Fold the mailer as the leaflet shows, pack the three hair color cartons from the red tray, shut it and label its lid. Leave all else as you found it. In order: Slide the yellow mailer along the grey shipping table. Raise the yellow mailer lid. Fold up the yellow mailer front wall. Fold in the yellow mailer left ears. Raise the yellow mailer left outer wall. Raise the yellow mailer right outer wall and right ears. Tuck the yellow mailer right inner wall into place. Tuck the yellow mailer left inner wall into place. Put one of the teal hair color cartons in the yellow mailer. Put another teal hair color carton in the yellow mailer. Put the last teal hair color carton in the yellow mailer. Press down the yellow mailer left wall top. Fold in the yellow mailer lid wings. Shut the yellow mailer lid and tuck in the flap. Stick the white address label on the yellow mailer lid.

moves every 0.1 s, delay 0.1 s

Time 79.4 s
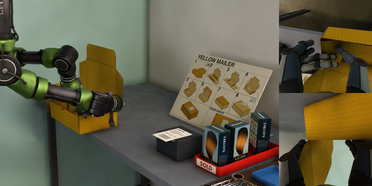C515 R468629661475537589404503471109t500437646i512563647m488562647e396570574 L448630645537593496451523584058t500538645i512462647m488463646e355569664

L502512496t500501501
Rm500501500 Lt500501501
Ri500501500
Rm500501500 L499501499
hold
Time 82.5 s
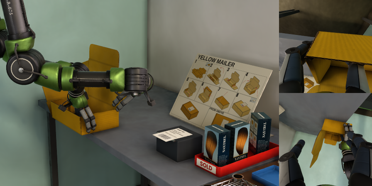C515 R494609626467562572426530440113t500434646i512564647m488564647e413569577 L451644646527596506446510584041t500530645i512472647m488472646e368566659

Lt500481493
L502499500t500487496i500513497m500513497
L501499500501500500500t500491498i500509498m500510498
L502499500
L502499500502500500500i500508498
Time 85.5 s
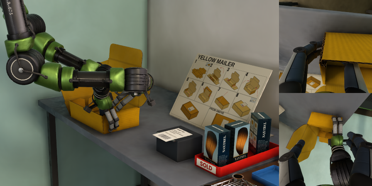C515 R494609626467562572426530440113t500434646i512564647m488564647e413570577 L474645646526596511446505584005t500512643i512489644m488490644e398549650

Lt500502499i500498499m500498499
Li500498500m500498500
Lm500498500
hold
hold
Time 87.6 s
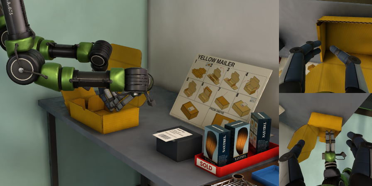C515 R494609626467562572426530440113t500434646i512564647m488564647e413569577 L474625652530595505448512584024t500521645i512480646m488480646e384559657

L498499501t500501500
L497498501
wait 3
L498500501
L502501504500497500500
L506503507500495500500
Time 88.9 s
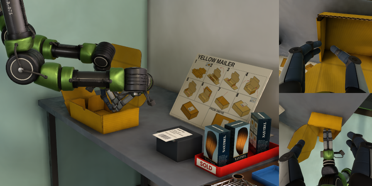C515 R493609626467562572426530440113t500434646i512564647m488564647e413569577 L476627654530595506444513582024t500522645i512482643m488479646e387557657

Li500495505
Li500495506
Li500494507
Li500493508
Li500492508
Rt500492500i500509500m500509500 L494512504i500491509
Ri500507500m500508500 L494507504i500489510
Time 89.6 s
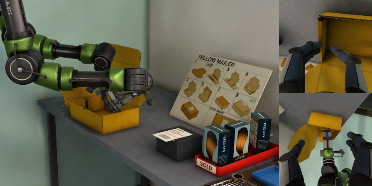C515 R493609626467562572426530440113t500434646i512564647m488564647e413569577 L477628653531595504444514581023t500522645i512484641m488479646e388557657

R497501509498495495500t500492500i500508500m500508500 L495499504i500487510
R490503522495485487500 L496492503i500487509
R483505534492476479500 L494484505i500488507
R478507541490470474500 L491474511500500499500i500489504
R475507543490468471500 L480471523498501497500i500501498
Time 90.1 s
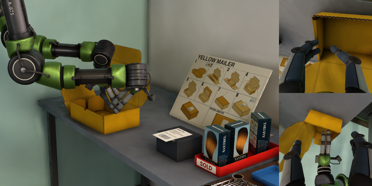C515 R491611633465571562442536427126t500424646i512574646m488574647e414570578 L476624655529595506443512582029t500522645i512472652m488479646e386558658

R474506543490468471500 L465478541495502494500i500506496
R473507543491468471500 L453486555493503493500i500508495
R474507543491468471500 L448488563492504492500
R475508544490468471500 L447486565492504492500
R476508543490469472500 L448484565493504492500
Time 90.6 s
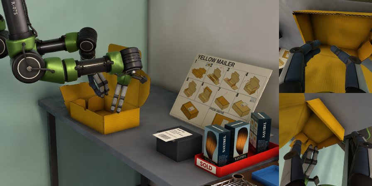C515 R481615650477591536497536407126t500424646i512574647m488574647e413569581 L461616673537593496448524582026t500522645i512479647m488479646e366567666

R476509543490469472500 L449482564493503492500
R475509542491469472500 L449481563493503493500
R474508542491468472500 L449481563493503493500
R474508541490468472500 L449482563493503493500
R478507534492473476500 L449486564493503492500
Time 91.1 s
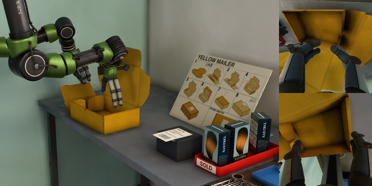C515 R472619668504598517549512414126t500424646i512574647m488574647e413569586 L441609700546587484455538581025t500522645i512479647m488479646e343570670

R486504522495483485500 L448491564493503492500
L449503563492504491500
L450517560492504491500
L456536551492504491500
L463553540492503492500
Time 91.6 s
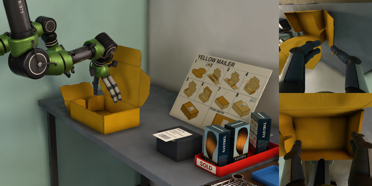C515 R468620675519597513566497425126t500424646i512574647m488574647e413569589 L420609726555578470466553577025t500522645i512479647m488479646e338570666

L473561527493503493500
L482560516495502494500
L490546507497501496500
L495527502
L498511500
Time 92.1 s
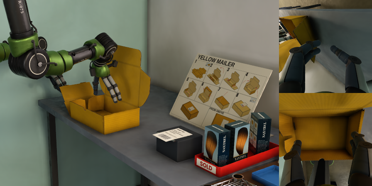C515 R468620675518597513566498425126t500424646i512574647m488574647e413569589 L411631735561570461474563573025t500522645i512479647m488479646e341570668

hold
hold
hold
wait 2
R500499498 L501499498
R500499497
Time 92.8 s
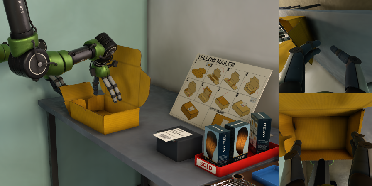C515 R468620675518597513566498425126t500424646i512574647m488574647e413569589 L411633735561570462474563573025t500522645i512479647m488479646e341570668

hold
hold
hold
R501521496500499500500
R502542493500498500500
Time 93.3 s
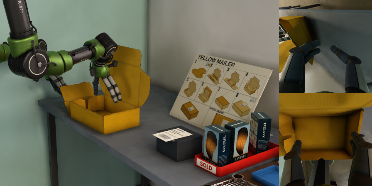C515 R468620674518597513566498425126t500424646i512574647m488574647e413569589 L412633735561570462474563573025t500522645i512479647m488479646e341570668

R502559493
R501562495
R500555497
R499544498
R499526499
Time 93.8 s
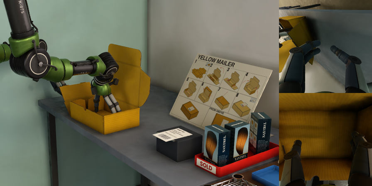C515 R469641673518598513567498426126t500424646i512574647m488574647e414569590 L412633735561570462474563573025t500522645i512479647m488479646e341570668

hold
R499507498t500501500 L499500499
Rm500498500
hold
Rt500501500
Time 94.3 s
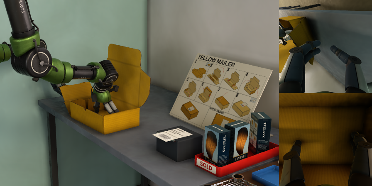C515 R469646673518597514567498426126t500424645i512574647m488576646e415568591 L411633735561570462474563573025t500522645i512479647m488479646e341570668

Rm500497501 L503500494t500509500i500492499m500491500
Rt500502500m500497502 L508500484t500511500i500489499m500489500
L513500475500499500500i500491500
Rt500502501m500496502 L516499470500498500500
L517494470502498501500
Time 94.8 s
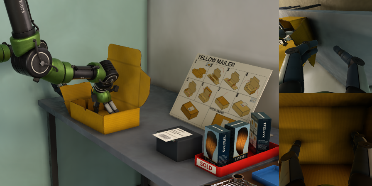C515 R469646673518597514567498426126t500424645i512574647m488576646e415568591 L413633731561570462474563573044t500531645i512471646m488470646e340570667

Rm500495502 L519485474504497503500i500499500
Rt500503501 L519478476505497504500
L521475478506497505500
Rt500503502m500495503 L522476476507497505500
Rm500494503 L524478474508497506500
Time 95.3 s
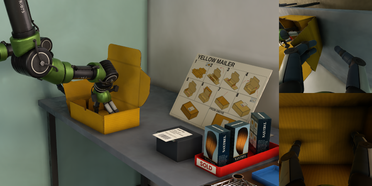C515 R469646673518597514567498426126t500424645i512574647m488576646e415568591 L421627720559574468468558575047t500533645i512469647m488469646e335570662

Rt500503502 L526481472507496506500
L526485472507497505500
Rm500493502 L527489473506497504500
Rt500504501 L526493473505498504500
L525498474504498504500
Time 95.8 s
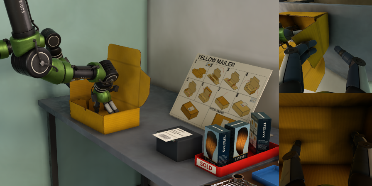C515 R469646673518597514567498426126t500424645i512574647m488575646e415568591 L431620710554582479460547579047t500533645i512469647m488469646e333570664

Rm500493503 L523504474504498505500
Rt500504502 L520511476505497507500
Rm500492503 L517517477508496510500i500496501
Rt500504502 L513522481511495512500
Rm500491503 L509525486513494514500i500492502
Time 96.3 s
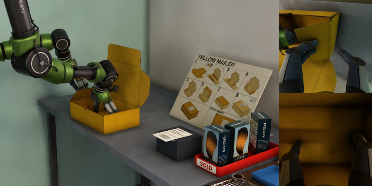C515 R469646673518597514567498426126t500424645i512574647m488576646e415568591 L439622700547587488454537581044t500533645i512474645m488469646e339570668

L505526491514493515500i500491502
Rt500505502 L502527495514494514500
Rm500491503 L500528498512495512500i500495501
L499529500510496510500
Rm500490503 L499530501508497508500
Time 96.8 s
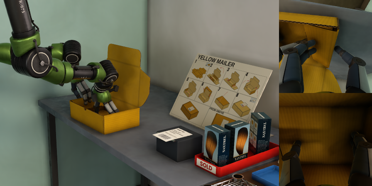C515 R469646673518597514567498426126t500424645i512574647m488575646e415568591 L441633696530595508442512581049t500533645i512465647m488469646e349570670

Rm500490504 L499530501506497506500i500501500
Rt500506503 L500525501i500503500
L499516500502499502500i500504500
Li500505499
Rm500490504 L500502500i500505499
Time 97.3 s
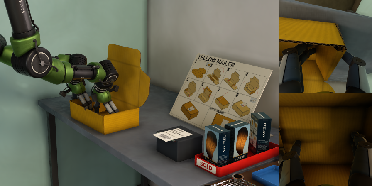C515 R469646673518597514567498426126t500424645i512574647m488575646e415568591 L441643697522596517439501579050t500533645i512464647m488468646e356569670

Rt500507502m500489504 Li500505499
hold
R499505498 Lt500496500i500501500m500504500
R499494498 L499500501t500495500
R499479498 Lt500495500i500499500m500504500
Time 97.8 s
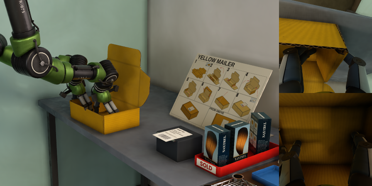C515 R469646673518597513567498426126t500424645i512574647m488575647e415568591 L441644697522596517439500579048t500532645i512466646m488469646e356569670

R499458499m500490503 L499500502t500495500i500499500m500499500
R499439498t500499500m500501499 Lt500495500i500499500
R500430490t500496499m500507497 L498500501t500493498i500507499m500506499
R502430478t500495498m500509497 L498500501t500486495i500514497m500515497
R506439461 L498500501500499500500t500480492i500520496m500521495
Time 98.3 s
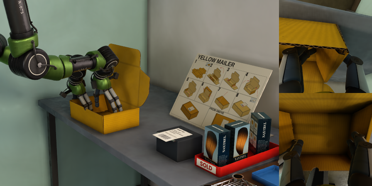C515 R469630672518597514567498426125t500428647i512574647m488567649e412569588 L441644697522596517439500579041t500526646i512466647m488469646e356569670

R509448446 Lm500517495
R510458439 L499499501t500484494i500514497m500517495
R509465442
R505476460 L498499501t500484495
R502488478 L498500501i500512497
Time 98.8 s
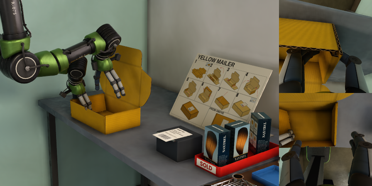C515 R472608653518597514567498426126t500425645i512574647m488573647e406570580 L441644698522596517438500578022t500518643i512477645m488479645e356569670

Lt500484494i500512497m500516495
R500499498 L499500502
L499499501500499500500t500485494i500512497m500516495
hold
hold
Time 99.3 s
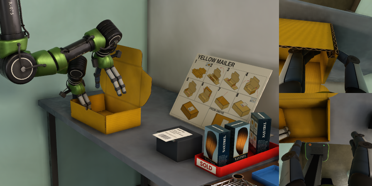C515 R473605647518597513567498426126t500425645i512574647m488573647e405570579 L440644699521596517438500578016t500514642i512481645m488482645e356569670

Lt500485494i500510497m500515495
hold
hold
Lt500487495i500510497m500515495
hold
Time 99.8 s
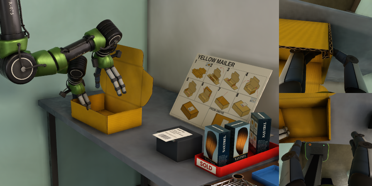C515 R473605647518597513567498426126t500425645i512574647m488573647e405570579 L440644699521596517437500578009t500510642i512484644m488485644e356569670

hold
Lt500488496i500508498m500514495
hold
hold
Lt500486494i500510497m500516493
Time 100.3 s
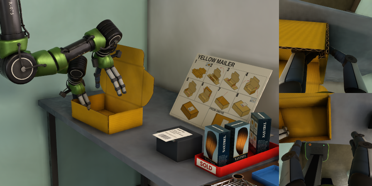C515 R473605647518597513567498426126t500425645i512574647m488573647e405570579 L440644699521596517437500578004t500508642i512487644m488488645e356569670

hold
hold
Li500511496m500517493
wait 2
Lt500493497i500506498m500509497
Lt500499500i500499500m500500499
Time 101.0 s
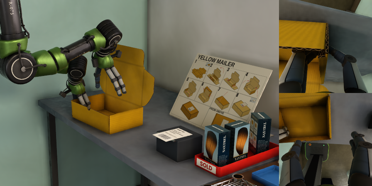C515 R473605647518597513567498426126t500425645i512574647m488573647e405570579 L440644699521596517437500578004t500508643i512487645m488488645e356569670

Lt500501500i500498500m500498500
Lt500502500i500497500m500497500
Lt500504500i500497500m500497500
Lt500508500i500495500m500495500
Lt500509501i500495501
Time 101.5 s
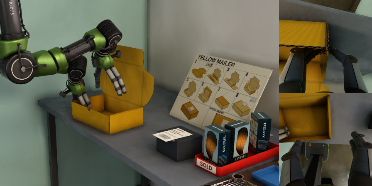C515 R473605647518597513567498426126t500425645i512574647m488573647e405570579 L440644699521596517437500578011t500512644i512483645m488484646e356569670

L499500500t500508501i500498501
Lm500498501
Lt500503501i500500501
hold
hold
L499491500
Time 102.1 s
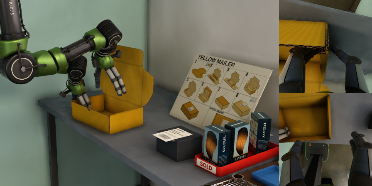C515 R473605647518597513567498426126t500425645i512574647m488573647e405570579 L440644699521596517437500578025t500521645i512479647m488479647e356569670

L499476500
L499462500499501499500
L499455502497501497500
L497457506495502496500
L493465511493503494500
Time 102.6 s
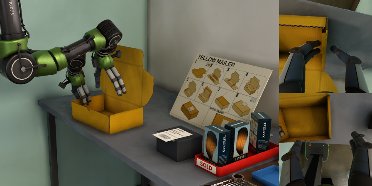C515 R473605647518597513567498426126t500425645i512574647m488573647e405570579 L440633699523596515438503578025t500522645i512479647m488479647e353569670

L493476513493503494500
L494487509
hold
hold
hold
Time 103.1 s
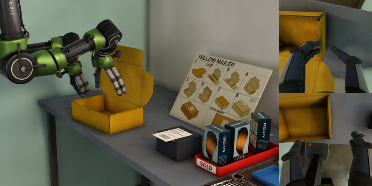C515 R473605647518597513567498426126t500425645i512574647m488573647e405570579 L439625702529595507441512580025t500522645i512479647m488479647e348570670

hold
hold
hold
L498500500
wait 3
L500501499500497500500
L501503498500495500500
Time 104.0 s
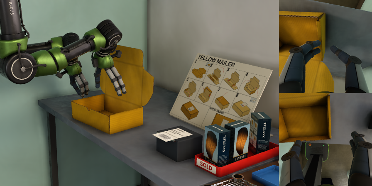C515 R473605647518597513567498426126t500425645i512574647m488573647e405570579 L438625702529595508441512580025t500522645i512479647m488479647e347570670

L502509498500495500500
L501513499
L500517499
L499518499
L498516500
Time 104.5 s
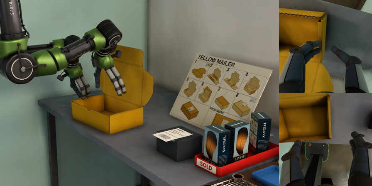C515 R473605647518597513567498426126t500425645i512574647m488573647e405570579 L439628702529595509437512577025t500522645i512480646m488479647e349570670

L497514500i500498502
hold
hold
hold
hold
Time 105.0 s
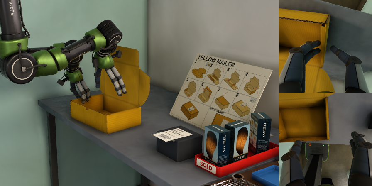C515 R473605648518598513567498426126t500425645i512574647m488573647e406570579 L439632702528595509437512577026t500522645i512479647m488479647e349570670

hold
L499492500
L499484501
L499478500
L499477500
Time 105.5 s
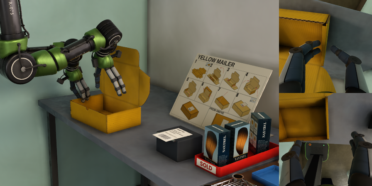C515 R473605647518597513567498426126t500425645i512574647m488573647e405570579 L439630702529595509437512577026t500522645i512479647m488479647e349570670

L499483499
hold
hold
hold
hold
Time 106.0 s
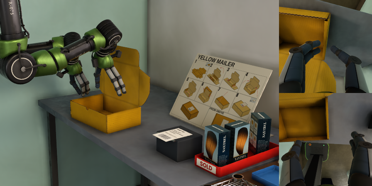C515 R473605647518597513567498426126t500425645i512574647m488573647e405570579 L439624702529595509437512577026t500522645i512479647m488479647e349570670

L496503504500501500500
L494506508
L494512507500502500500
L496515504
L498518501
L499517500
